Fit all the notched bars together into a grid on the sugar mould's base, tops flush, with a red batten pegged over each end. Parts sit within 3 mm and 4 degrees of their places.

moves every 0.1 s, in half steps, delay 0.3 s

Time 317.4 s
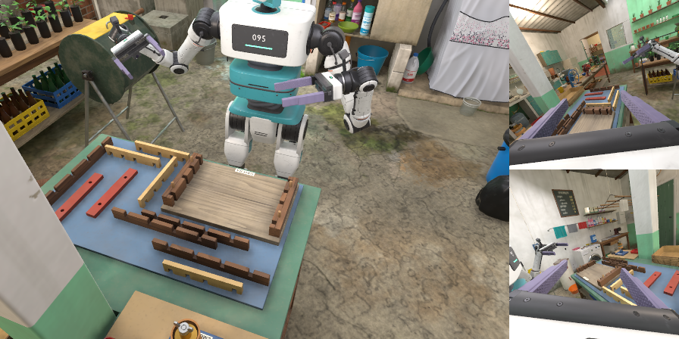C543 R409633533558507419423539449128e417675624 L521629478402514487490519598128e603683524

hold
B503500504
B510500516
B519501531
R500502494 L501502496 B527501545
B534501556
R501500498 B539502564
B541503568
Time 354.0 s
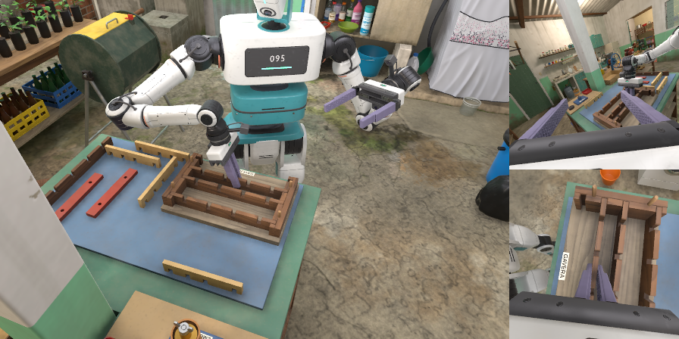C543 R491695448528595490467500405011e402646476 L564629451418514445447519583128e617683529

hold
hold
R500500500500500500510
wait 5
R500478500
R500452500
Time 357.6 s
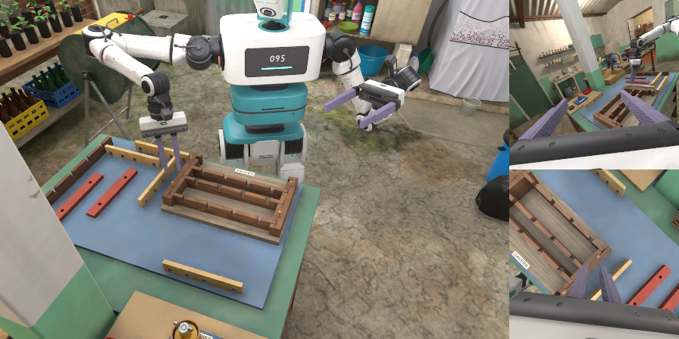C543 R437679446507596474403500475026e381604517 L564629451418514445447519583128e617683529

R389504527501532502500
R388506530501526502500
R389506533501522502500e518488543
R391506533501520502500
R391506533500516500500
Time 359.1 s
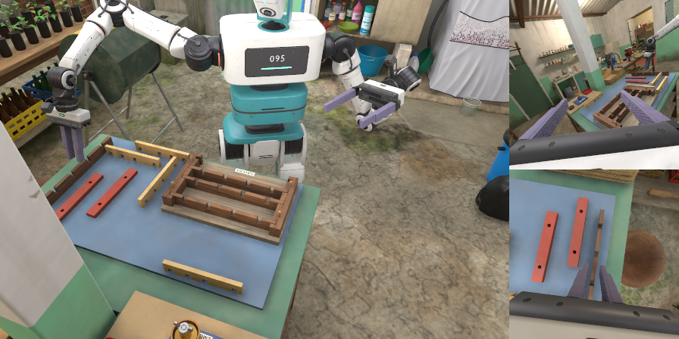C543 R354688467492597475405501532026e388593547 L564629451418514445447519583128e617683529

R500500500
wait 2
R500510500
R500520500
R500532500
R500538500
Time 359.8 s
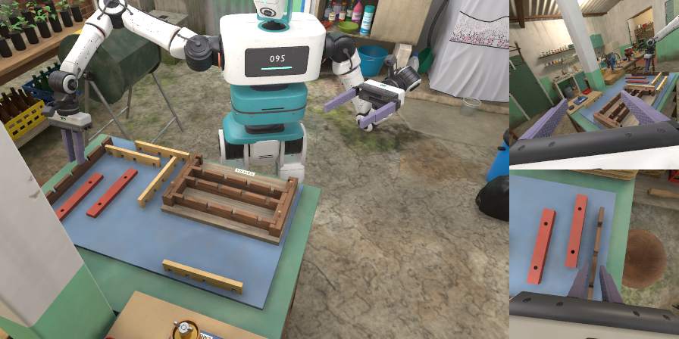C543 R354690467492597475405500532026e388594546 L564629451418514445447519583128e617683529

R500534500
R500526500
R500514500
hold
R501500502
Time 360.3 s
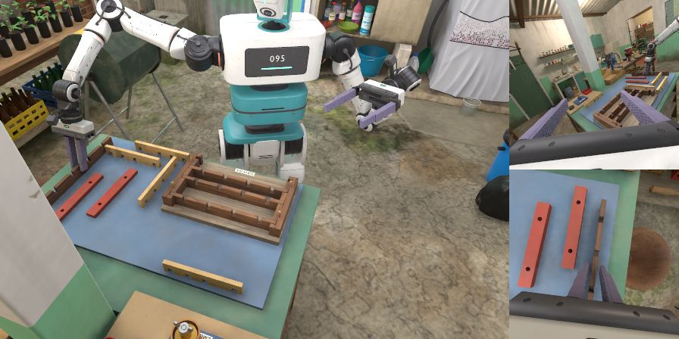C543 R354698467492597475405500532026e386596543 L564629451418514445447519583128e617683529

R500500500500500500474
R500500500
hold
hold
hold
hold
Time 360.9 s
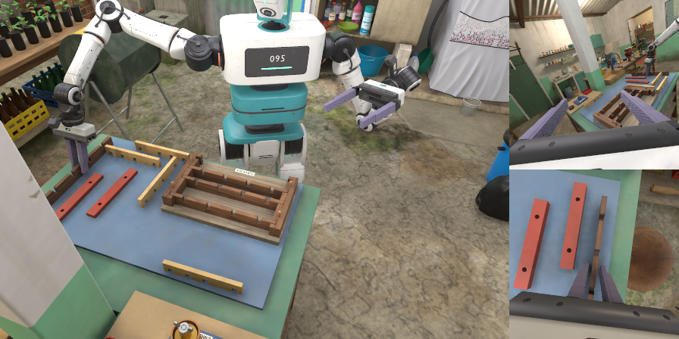C543 R354700467492597475405500532026e386596542 L564629451418514445447519583128e617683529

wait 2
R500478500
R502456499
R509440496500498500500e511484520
R524432488500496500500e511486520
R553440472500492500500
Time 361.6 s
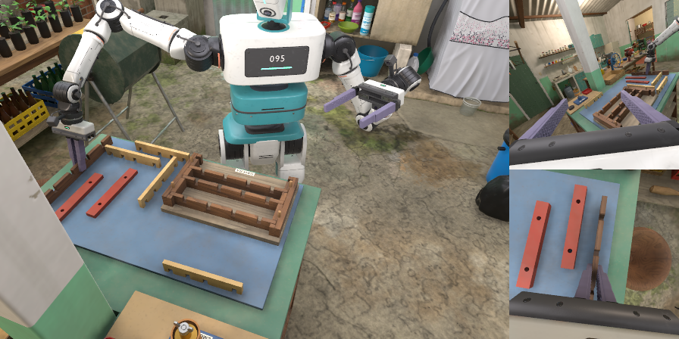C543 R354698467492597475405500532011e386595543 L564629451418514445447519583128e617683529

R577454455500486500500
R587472440502482499500
R589484431502478499500
R590492427499474498500
R590494427499472498500e477534444
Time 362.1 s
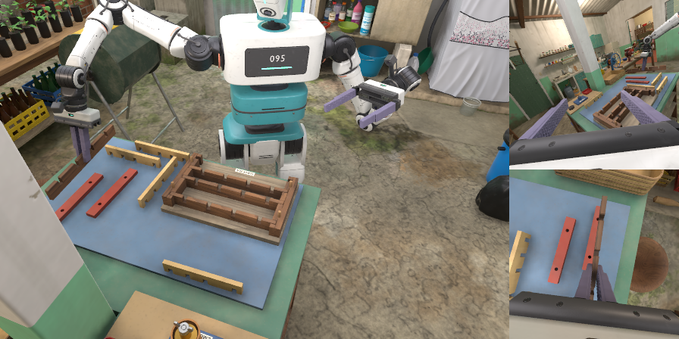C543 R368682459493597475403499524011e388591545 L564629451418514445447519583128e617683529

R591494430500470500500
R594494432500468500500
R598496439499466498500
R602496446499464498500
R606494455500462500500
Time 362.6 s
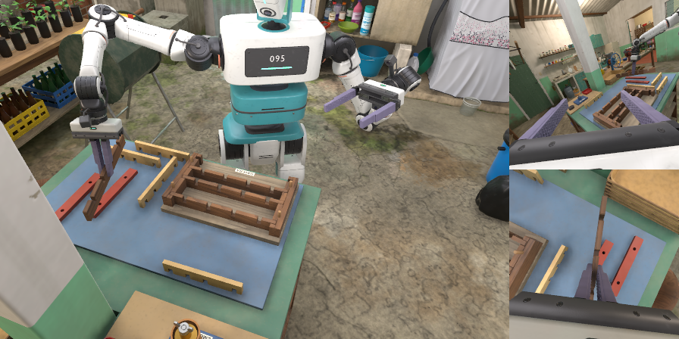C543 R393679439500597476400499498011e383597530 L564629451418514445447519583128e617683529

R611494465500460500500
R612494479500458500500
R614494493500458500500
R614494509500456500500
R613494522502456499500e520540441
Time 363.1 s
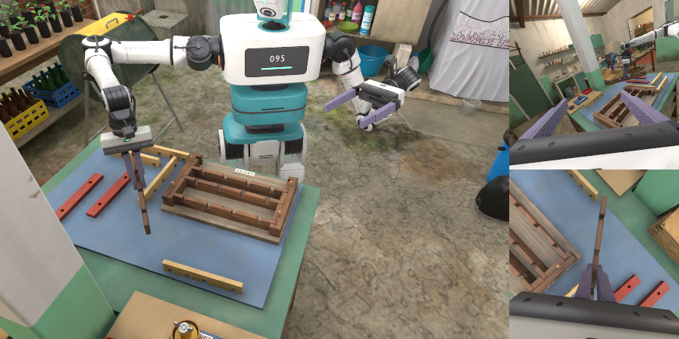C543 R423678427509597478407500462011e381612510 L564629451418514445447519583128e617683529

R607494538502456499500e523532446
R603494553502456499500
R596496568502460499500
R588494574502462499500
R584494577502464499500
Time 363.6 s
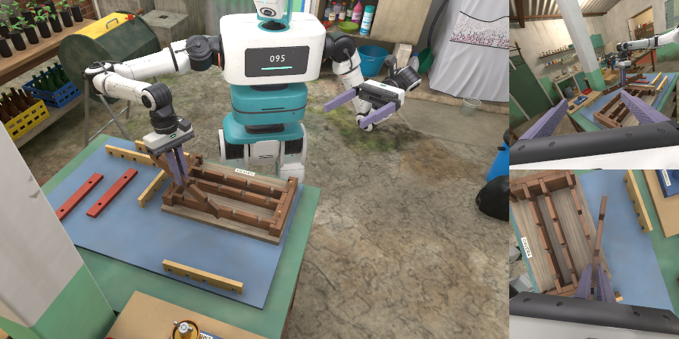C543 R451677431515597483428499430011e386626492 L564629451418514445447519583128e617683529

R584496577502468499500
R589498570502474499500
R591500555502480499500
R581508532502488499500
R562516517
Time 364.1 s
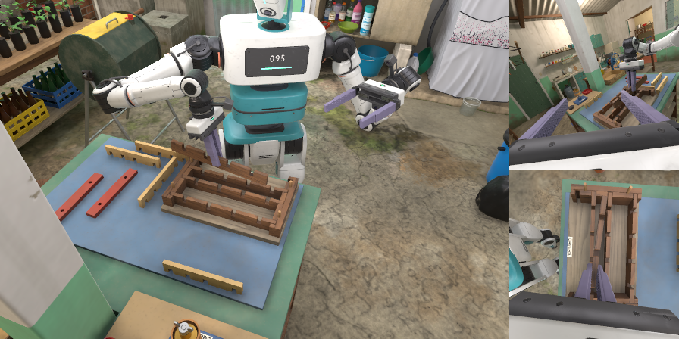C543 R478675453520598491460499409011e395634479 L564629451418514445447519583128e617683529

R535524505499498498500
R511528501
R502520499
R500506500
hold
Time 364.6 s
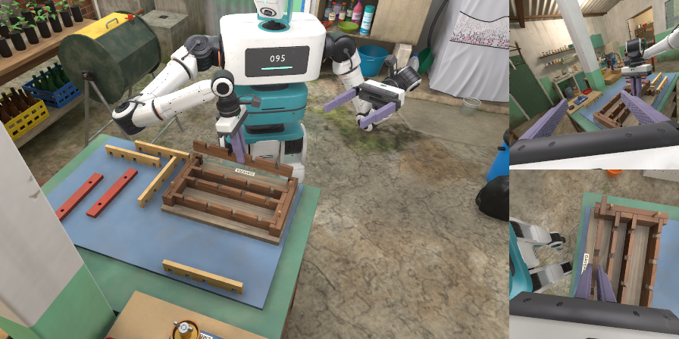C543 R495680460520598493467500406011e411642464 L564629451418514445447519583128e617683529

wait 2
R500506500
R500514500
R498518501
R500518500
R504512499499500498500
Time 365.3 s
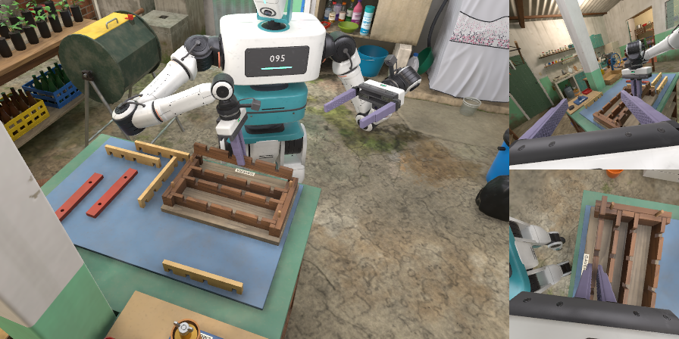C543 R495682460520598493467500406011e411643465 L564629451418514445447519583128e617683529

R505506497
R504506499499500496500
R500506500
R500508500499500496500
R500512500499500496500
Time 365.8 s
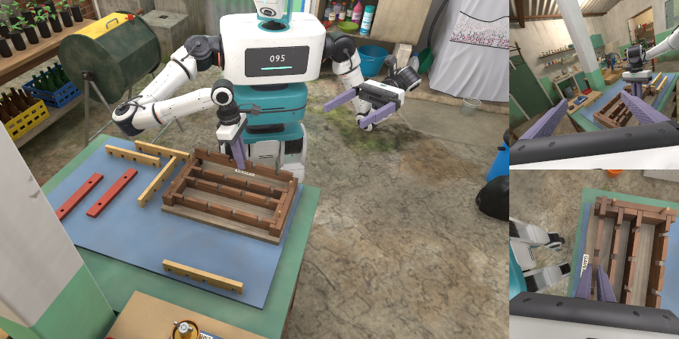C543 R495686460521597493467500406011e410645467 L564629451418514445447519583128e617683529

R498520501
R498526501
R500528500
R498524501
R498518501
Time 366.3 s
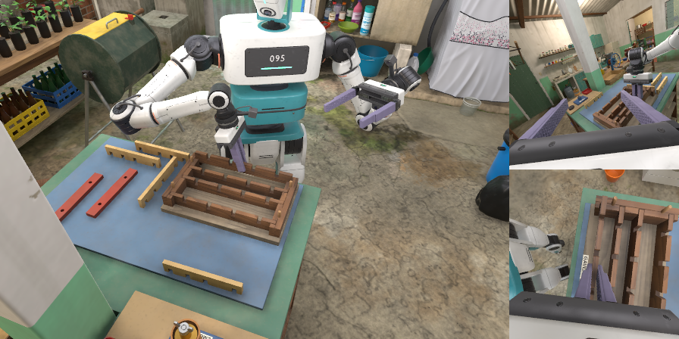C543 R495689460525597492467500406011e407646470 L564629451418514445447519583128e617683529

R500512500
R500506500
hold
hold
R500500500
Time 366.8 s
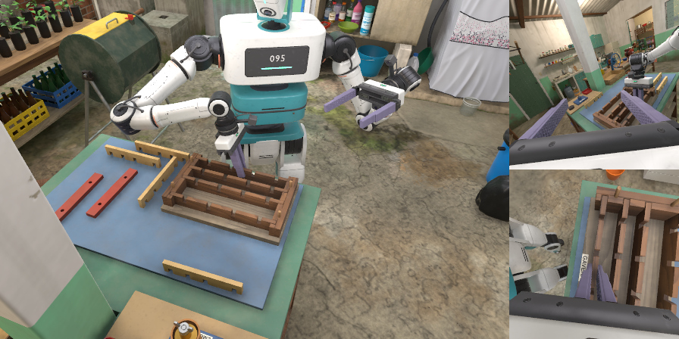C543 R495695460524597492467500406011e406648473 L564629451418514445447519583128e617683529

hold
hold
hold
R500500500500500500510
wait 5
R500476500
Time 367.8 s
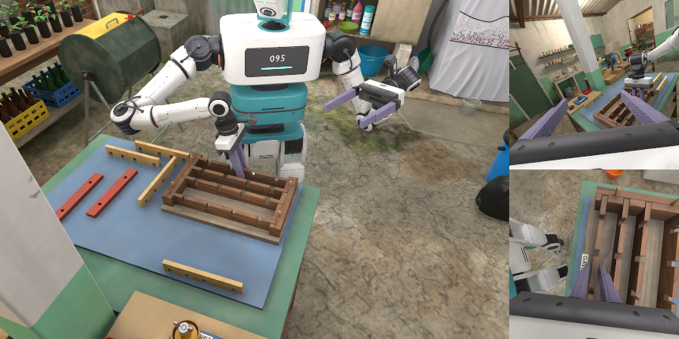C543 R495695460524597492467500406021e406648473 L564629451418514445447519583128e617683529

R499452498
R499446490
R500454475500500500505
R501466442
R503478410
R511488392499500498500
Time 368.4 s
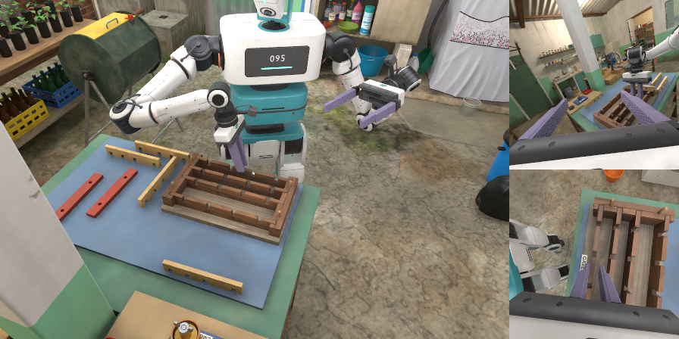C543 R495686458525597492467500406021e407645470 L564629451418514445447519583128e617683529

R515494384
R518498381498500499500
R520500381498500499500
R518502379497500497500
R513502379
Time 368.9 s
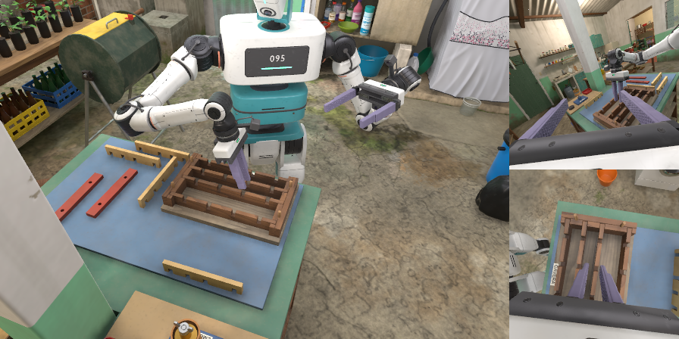C543 R497681431525596492467501405026e413643463 L564629451418514445447519583128e617683529

R509502378495500497500
R503502377
R493504380495500497500
R481504383
R458504397495500497500
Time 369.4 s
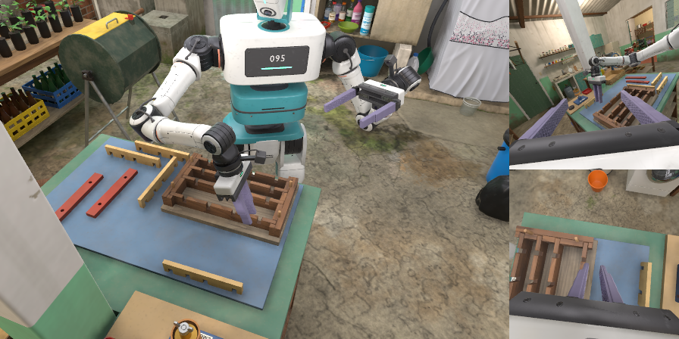C543 R501681402528596492468501405026e428639453 L564629451418514445447519583128e617683529

R439502419495498495500
R428502453
R423504483497500497500
R415506500497500497500
R410508505
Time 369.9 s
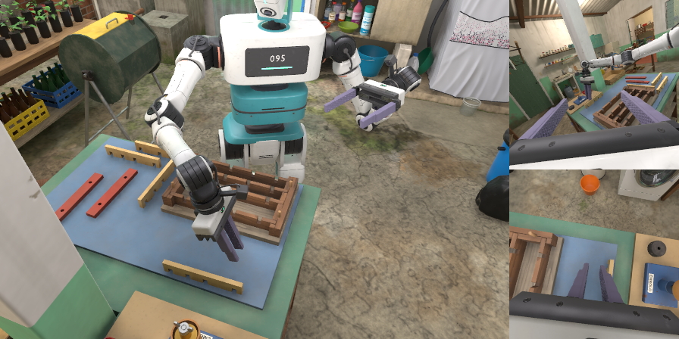C543 R491682372532594491469501405026e441631447 L564629451418514445447519583128e617683529

R427514488498500499500
R451520470
R477528475
R492534492
R498522499
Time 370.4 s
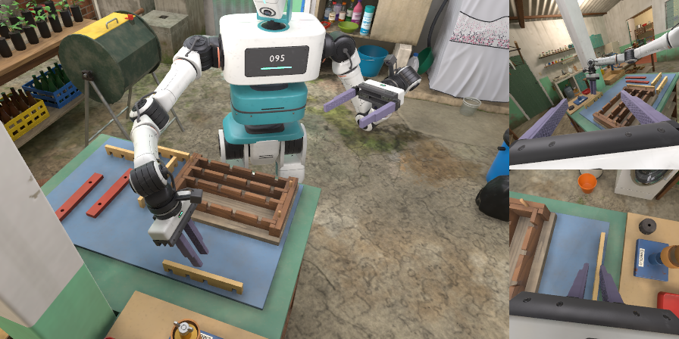C543 R469685369534593489470500405026e430632450 L564629451418514445447519583128e617683529

hold
hold
hold
hold
R500510500
